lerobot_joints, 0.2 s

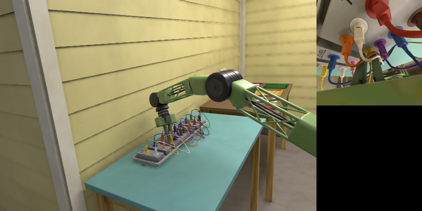R joints 17 63 48 7 97 -167, 995 -261 873, -41 25 -88, -52 -85 0, 13. Torso joints 554. Base. Camera 359 766 1400, 55 -80 -26, -83 -55 -8
{"j1.pos": 17.2, "j2.pos": 63.0, "j3.pos": 47.7, "j4.pos": 6.6, "j5.pos": 96.9, "j6.pos": -166.6, "grip.pos": 13, "t1.pos": 553.8, "forward.pos": 0.0, "left.pos": 0.0, "turn_left.pos": 0.0}

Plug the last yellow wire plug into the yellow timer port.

{"j1.pos": 17.3, "j2.pos": 63.1, "j3.pos": 47.7, "j4.pos": 6.7, "j5.pos": 96.9, "j6.pos": -166.6, "grip.pos": 25, "t1.pos": 553.7, "forward.pos": 0.0, "left.pos": -0.2, "turn_left.pos": 0.0}
